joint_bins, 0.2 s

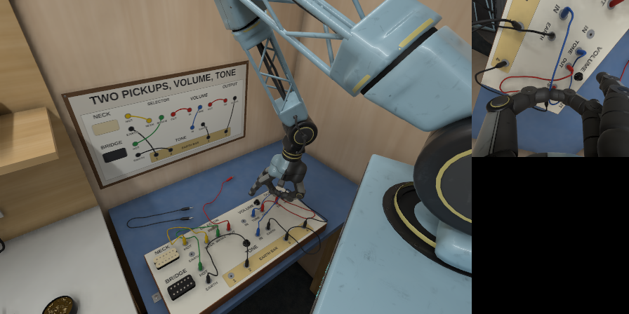R joints 8 60 -34 135 112 34 -148, 386 -269 107, 7 1 -100, 99 12 7, 0, tips 0 -11 158, 30 94 177, 0 6 160, -30 95 176. Torso joints 778. Base. Camera 182 341 724, 44 -68 -59, -84 -55 2

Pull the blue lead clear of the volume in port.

128 129 128 128 129 129 127 0 128 128 128 128 128 128 128 128 128 128 128 128 128 128 128 128
